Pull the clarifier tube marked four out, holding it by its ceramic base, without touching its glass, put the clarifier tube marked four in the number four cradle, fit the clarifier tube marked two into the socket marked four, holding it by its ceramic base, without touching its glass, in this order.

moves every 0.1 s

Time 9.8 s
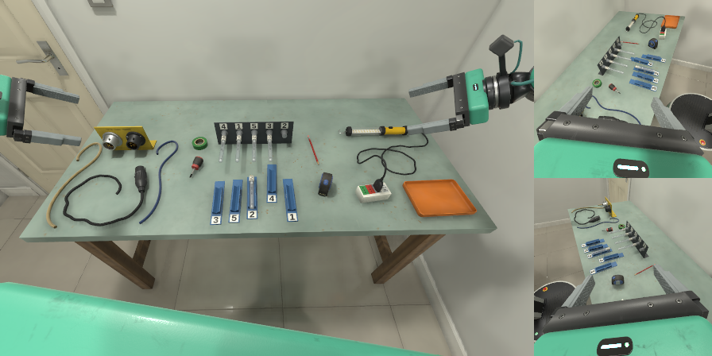C550 R584583369424554536529479593110e645597270 L398581357567560542534526410110e353604260

R500499499 L500499499500500500496
L505502503505502503500
L512507509512506508495
L517512514521512514500
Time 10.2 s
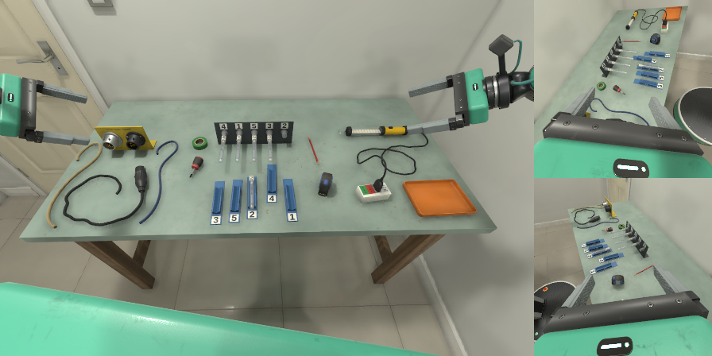C550 R584582369424554536529479593110e645597270 L400583360566561545528535411101e354605261

L520514518530518520495
L521514519534522525500
R501499498 L521514518536524529495
L522514518536525532500
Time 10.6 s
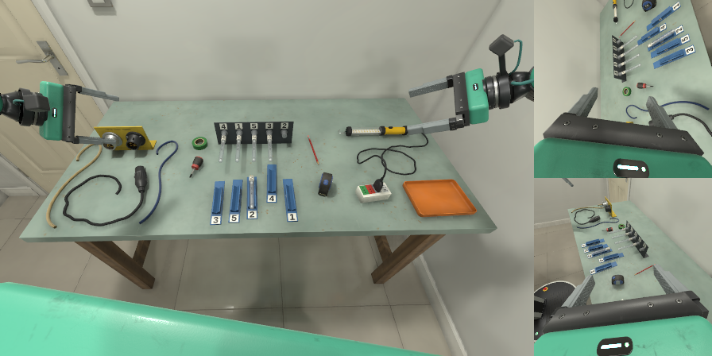C550 R584583369424554536529479593110e645597270 L410590369558559555473579445091e357610264

L521514518535525533495
L520514518534525535500
L521514518532525536495
L521514518531525537500
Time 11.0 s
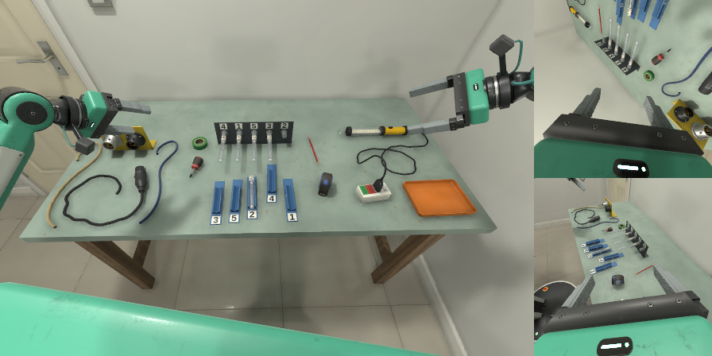C550 R584583369424554536529479593110e645597270 L418596377551559563426568497081e358609268

L521515518529524538495
L521515518527524539500
L520515518526525541495
L520515518524524542500
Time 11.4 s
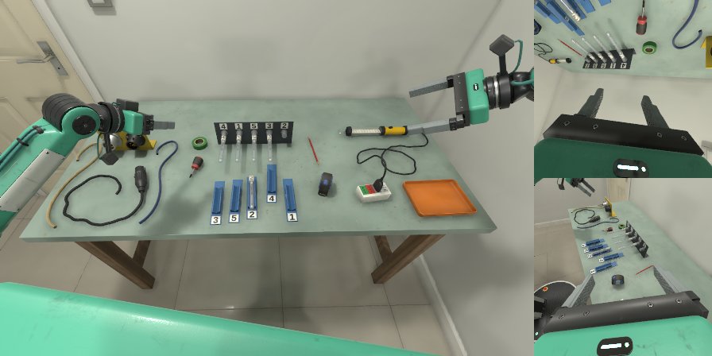C550 R584583369424554536529479593110e645597269 L429604387539558571414497550071e358606274

L520515517523524542495e510499524
L521516517521525543500
L520516518519524544495
L520515518517525545500
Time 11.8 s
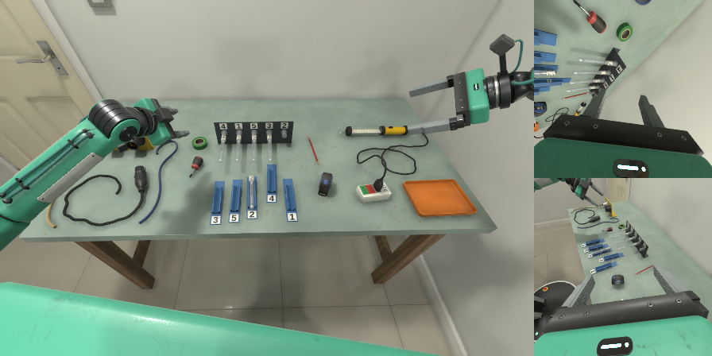C550 R584582369424554536529479593110e645597269 L436611394529558576453439565061e362604285

L520516517515525546495
L520516517513525546500
L520515517511525546495
L519515516510525546500
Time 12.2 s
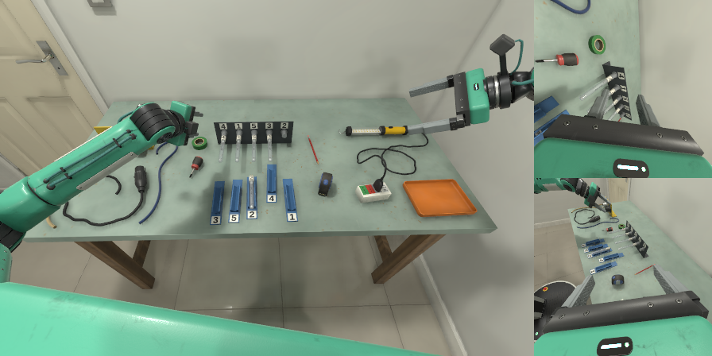C550 R584582369424554536529479593110e645597269 L445618403517560578531421554051e368602297

L520515516508526547496
L519515516505525545500
L517516517504525543497
L515518516502522538500
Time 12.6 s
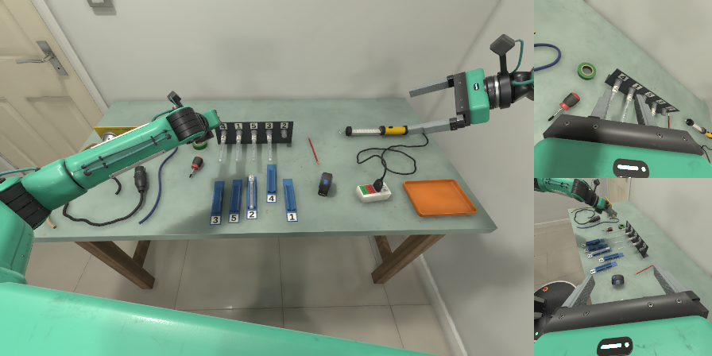C550 R584582369424554536529479593110e645597269 L453626411505561579590463523044e377598310

L514520516501517531500
L510520515500512522500
L507522514500507514500
L504523514500504507500
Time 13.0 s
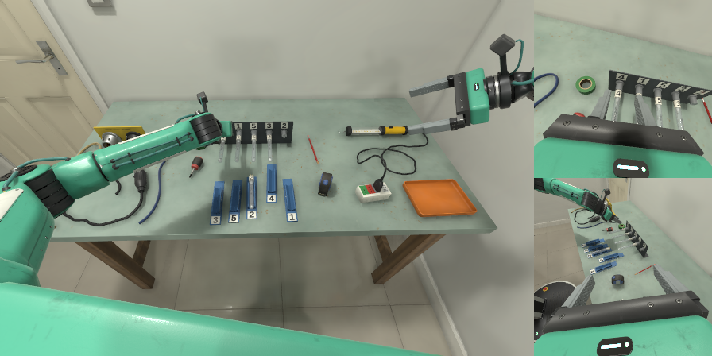C550 R584582369424554536529479593110e645597269 L458637419498562579600500503044e386597317

R499499499 L502524513500502502497
L499522511500500500497
L499520510
L500513507
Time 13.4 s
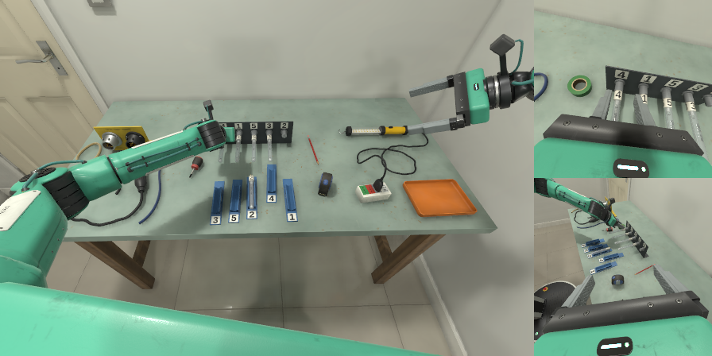C550 R584582369424554536529479593110e645597269 L458647425498562578600501502041e391601319

L499505502
hold
hold
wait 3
L499498499
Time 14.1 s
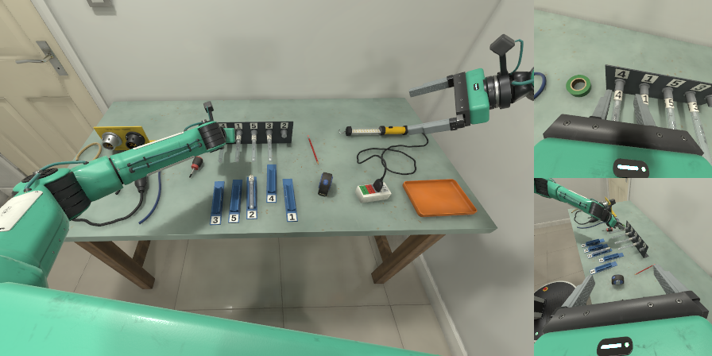C550 R584582369424554536529479593110e645597269 L458648425498562579600500502041e391601319

hold
hold
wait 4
L496502501500499500497
L494507504501499500493
